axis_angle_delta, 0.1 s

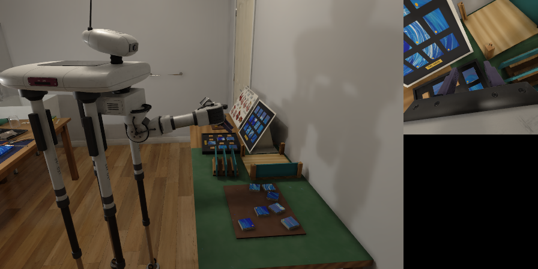R 622 458 159, 70 1 -71, 0 -100 -2, 57. Base. Camera 781 -1004 725, -21 90 -38, 97 22 -2

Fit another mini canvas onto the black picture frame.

position: 3.1 -5.2 0.3; rotation: -0.15 0.04 -0.99 3.8
